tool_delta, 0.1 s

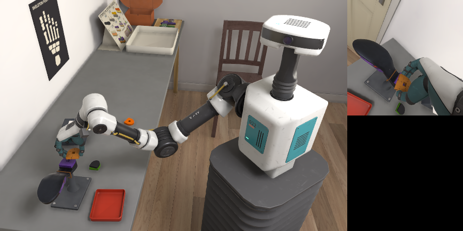R -350 760 768, 0 100 0, -100 0 -4, 41, tips 15 18 124, 24 74 126, 6 74 125, -10 41 58, -21 40 52. Base. Camera 979, 1 60 80, 100 -2 0

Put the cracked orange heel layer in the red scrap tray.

R517469500500500479485t501512498i499494499m500493498r500501499l500501499 B500500500
